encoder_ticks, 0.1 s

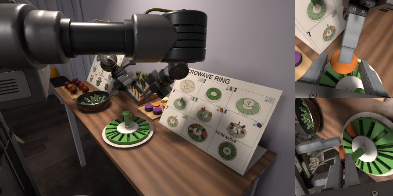R joints 88 22 -103 85 -55 40 -59, 477 -48 172, -46 54 -71, 45 -54 -71, 6. L joints 83 17 -103 123 -46 -47 -53, 465 -35 167, 46 -54 -71, -77 -64 0, 58. Torso joints 803. Base. Camera 206 -695 497, 37 83 -43, 91 -42 -4
3047,2298,877,3015,1422,2502,1373,6,2998,2243,878,3449,1528,1513,1442,58,803,0,0,2048

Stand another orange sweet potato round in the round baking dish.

3047,2298,877,3014,1422,2503,1373,6,2997,2243,878,3449,1529,1513,1442,60,803,0,0,2048
